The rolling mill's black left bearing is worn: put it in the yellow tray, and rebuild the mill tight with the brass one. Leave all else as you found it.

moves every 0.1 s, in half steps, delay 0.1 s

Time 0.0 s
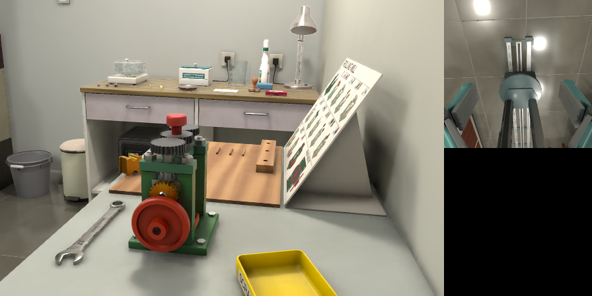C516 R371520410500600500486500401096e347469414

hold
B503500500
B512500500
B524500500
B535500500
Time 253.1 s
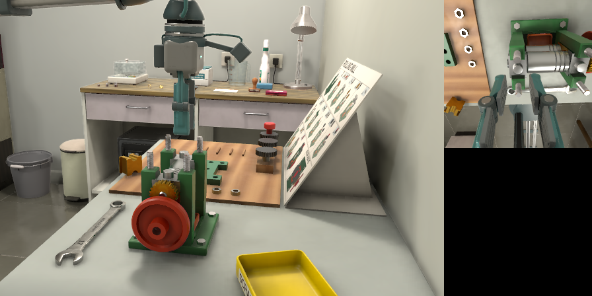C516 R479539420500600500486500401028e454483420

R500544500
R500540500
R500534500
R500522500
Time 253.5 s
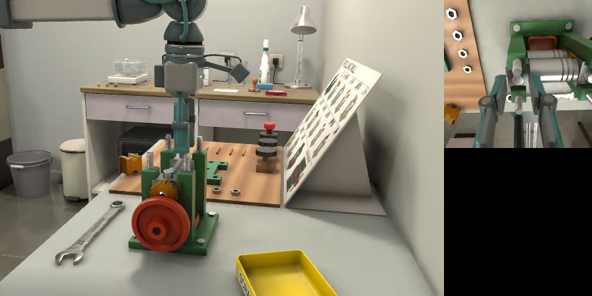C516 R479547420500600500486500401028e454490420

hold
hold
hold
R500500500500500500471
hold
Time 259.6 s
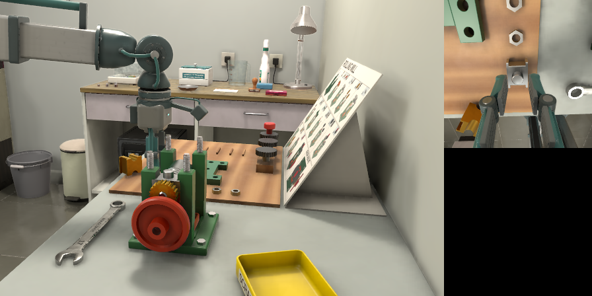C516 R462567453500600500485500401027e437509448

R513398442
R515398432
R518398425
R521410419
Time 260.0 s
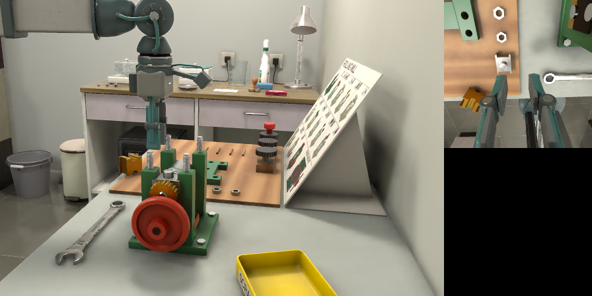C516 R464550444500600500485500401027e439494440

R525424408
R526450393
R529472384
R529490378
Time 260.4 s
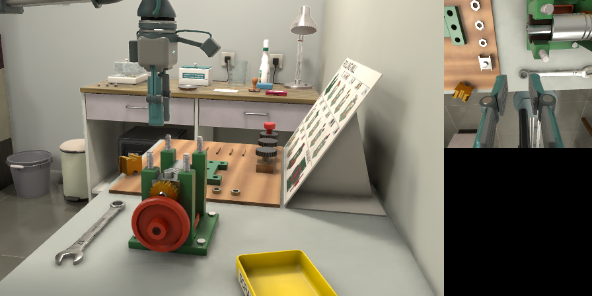C516 R468536428500600500485500401027e443482427

R529496378
R528498383498498500500
R527500395
R521500419
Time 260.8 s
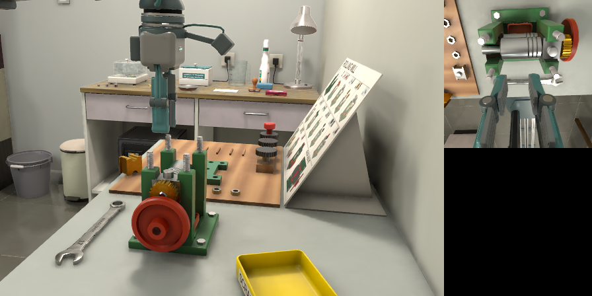C516 R473535407500600500485500401027e448480409

R513500442
R506500470
hold
R502500498500500500500
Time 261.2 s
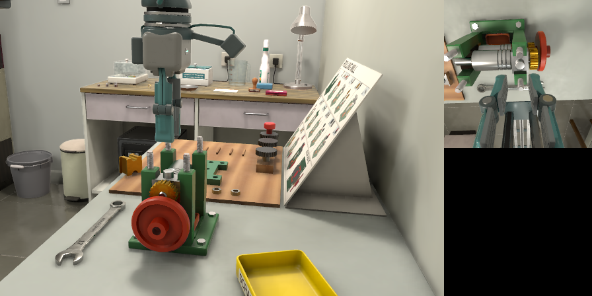C516 R475535396500600500486500401027e451480399

hold
R500500500
R500502500
R500512500
R500524500
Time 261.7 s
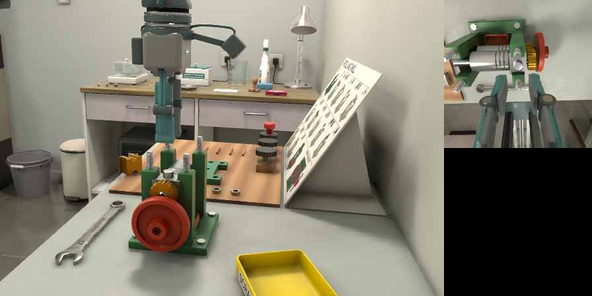C516 R475535395500600500486500401027e451481399

R500536500
R500542500
R500546500
R498544500
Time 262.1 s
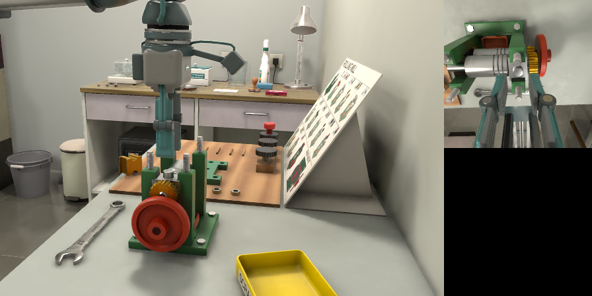C516 R475541395500600500486500401027e451485399

R498542500
R500536500
R500522500
hold
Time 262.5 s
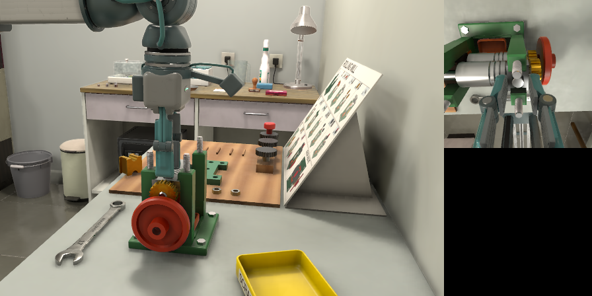C516 R475548395500600500486500401027e451491399

hold
R500500500500500500473
hold
hold
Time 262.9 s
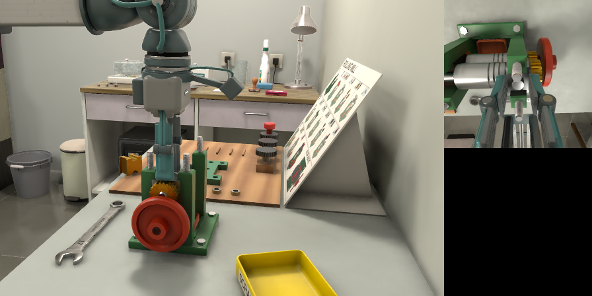C516 R475549395500600500486500401024e451492399

hold
hold
hold
hold
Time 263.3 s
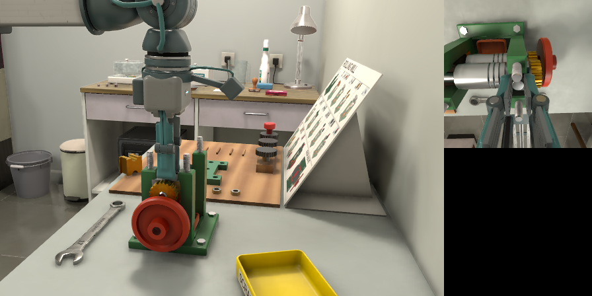C516 R475549395500600500486500401014e451492399

hold
R500486500
R500468500
R500446500
R500432500
R500424500
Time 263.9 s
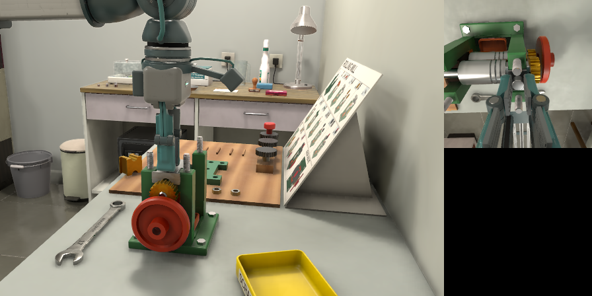C516 R475544395500600500486500401014e451489399

R499426506
R497432527
R494444554
R490468587
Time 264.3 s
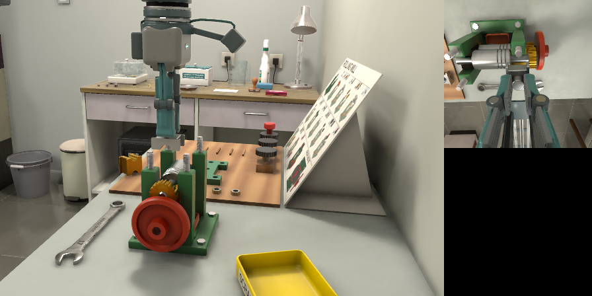C516 R475532396500600500486500401014e451478400

R487490611
R484506627
R485512631
R484520629
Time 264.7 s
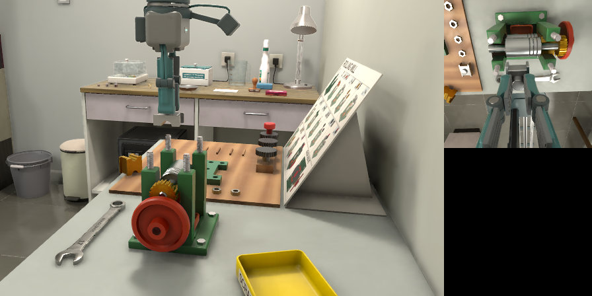C516 R473528414500600499486499401014e449475415

R485530625
R486548619
R487564612
R486576607
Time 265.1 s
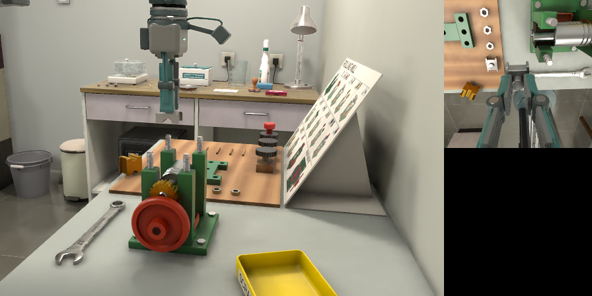C516 R471533436500600499486499401014e446479434

R487580602
R487582602502502500500
R489582600
R489582590
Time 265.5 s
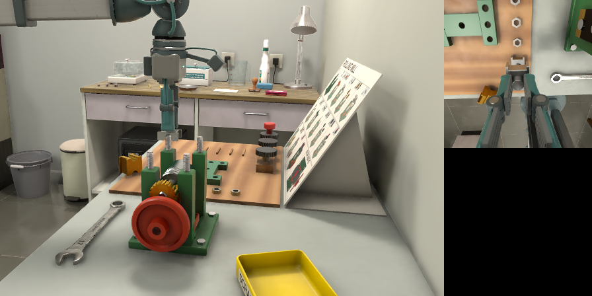C516 R469547454500600500486500401014e444491450

R490582575500500500500
R493578550
R497572527
R498560511
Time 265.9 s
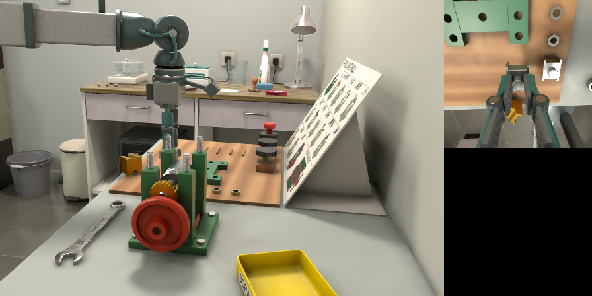C516 R467561468500600500485500401014e443503462

R498546502
R500528500
hold
hold
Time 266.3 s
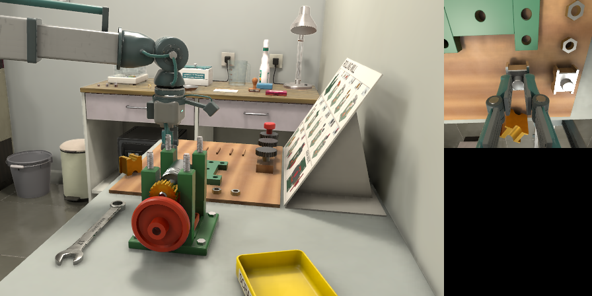C516 R467570469500600500485500401014e443511463

R500500500
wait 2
R500502500
R498506500
R498508500
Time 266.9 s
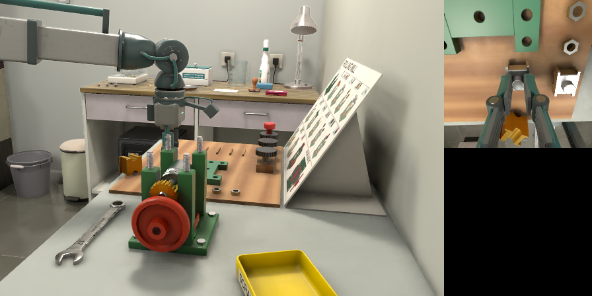C516 R467571469500600500485500401014e443512463

R500508500
R500506500
hold
hold
R500500500
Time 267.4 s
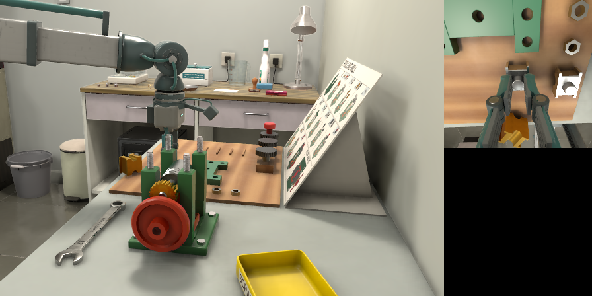C516 R467572469500600500485500401014e443513463

hold
R502500500
hold
R502500500500500500512
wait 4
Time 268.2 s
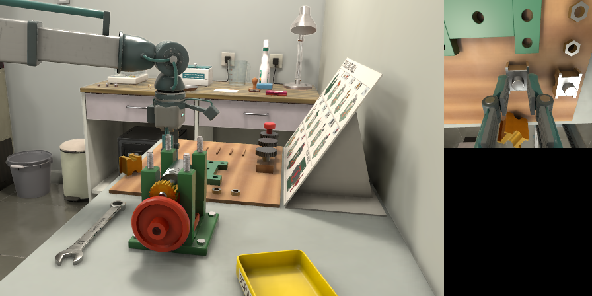C516 R467572469500600500485500401026e443513463

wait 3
R498488498
R499470496500502500500
R501444484500512500500
R506424466500524500504
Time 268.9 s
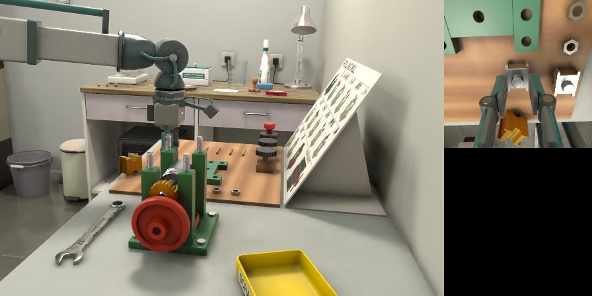C516 R467570469500600500485500401027e443511462

R509416441500542500500
R513416420500556500507
R514418406500566500500
R516420401500570500503
